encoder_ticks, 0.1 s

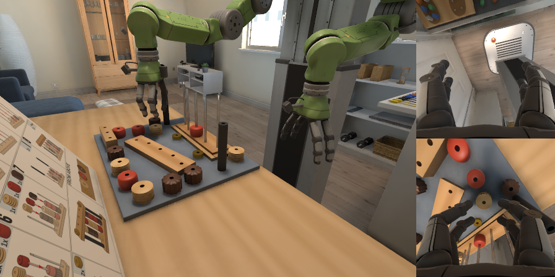R joints -9 -24 72 50 139 120 -80, 460 -138 876, 0 0 -100, -67 -74 0, 44, tips 18 -30 147, 18 30 147, -18 30 146, -18 -30 146. L joints -2 -65 25 121 29 -97 107, 141 196 808, 0 0 -100, -26 -97 0, 126, tips 18 74 147, 18 -74 147, -18 -74 147, -18 74 147. Torso joints 780. Base. Camera 665 528 1095, -47 -77 -43, -85 52 0
1948,1770,2862,2618,3631,3417,1137,44,18,-30,147,18,30,147,-18,30,146,-18,-30,146,2022,1304,2330,3426,2378,949,3263,126,18,74,147,18,-74,147,-18,-74,147,-18,74,147,780,0,0,2048

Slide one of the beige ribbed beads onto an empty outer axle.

1944,1776,2853,2601,3648,3380,1019,44,18,-30,147,18,30,147,-18,31,146,-18,-30,146,2021,1304,2330,3427,2378,949,3263,126,18,74,147,18,-74,147,-18,-74,147,-18,74,147,780,0,0,2048
